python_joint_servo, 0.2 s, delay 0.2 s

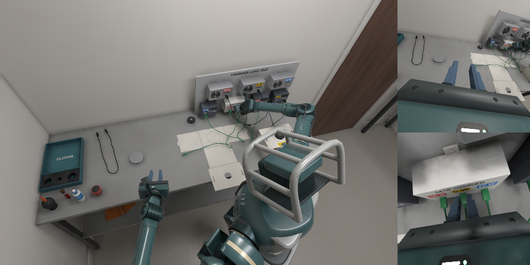R joints 94 81 -116 89 -127 44 65, 497 -588 69, 50 -36 -78, -57 -82 1, 15. L joints 120 71 -123 129 -118 16 35, 475 149 274, 64 -67 -37, -72 -70 1, 27. Torso joints 374. Base. Camera 74 402 1139, 37 -50 -79, -78 -63 3
right.servo_j([1.632, 1.412, -2.025, 1.555, -2.208, 0.775, 1.126])
right.gripper.move(0.015)
left.servo_j([2.095, 1.243, -2.147, 2.254, -2.055, 0.272, 0.614])
left.gripper.move(0.027)
torso.move(0.374)
base.move(0.000, 0.000, 0.000)

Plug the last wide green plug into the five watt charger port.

right.servo_j([1.626, 1.429, -2.017, 1.583, -2.264, 0.774, 1.168])
right.gripper.move(0.030)
left.servo_j([2.096, 1.244, -2.148, 2.255, -2.054, 0.272, 0.614])
base.move(0.001, 0.000, 0.001)
